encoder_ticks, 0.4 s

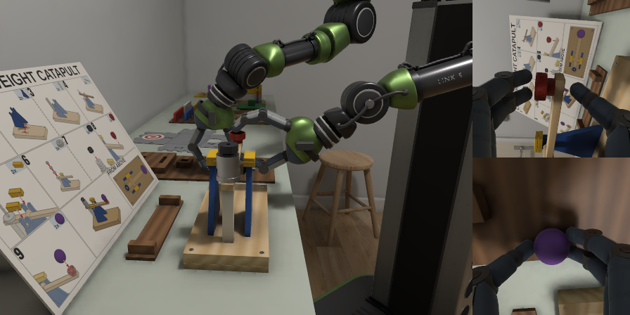R joints 1 -10 90 -31 -52 -127, 438 -271 792, 0 0 -100, -76 65 0, 33, tips 0 -26 145, 12 24 146, -12 24 146. L joints -42 -7 78 -5 -23 6, 473 -125 886, 76 -64 -4, -3 3 -100, 42, tips 0 30 145, 12 -29 146, -12 -29 146. Torso joints 746. Base. Camera 868 399 1069, -56 -77 -31, -81 59 0
2059,1935,3071,1692,1461,604,33,0,-26,145,12,24,146,-12,24,146,1566,1966,2939,1996,1783,2112,42,0,30,145,12,-29,146,-12,-29,146,746,0,0,2048

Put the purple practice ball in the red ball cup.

2058,1935,3072,1692,1461,604,16,0,-19,143,12,18,145,-12,18,145,1563,1893,3007,1990,1789,2120,42,0,30,146,12,-29,146,-12,-29,146,746,0,0,2048
